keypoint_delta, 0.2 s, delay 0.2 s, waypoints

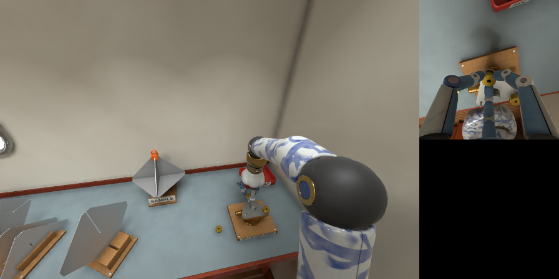R 170 565 447, 0 100 0, 81 0 -58, 19, tips 0 -18 146, 15 8 145, -16 9 145. Base. Camera 669, 0 54 84, 100 0 0

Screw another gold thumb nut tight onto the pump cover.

R502502499525499501476499499t500516493i481491489m517489490 B500500500
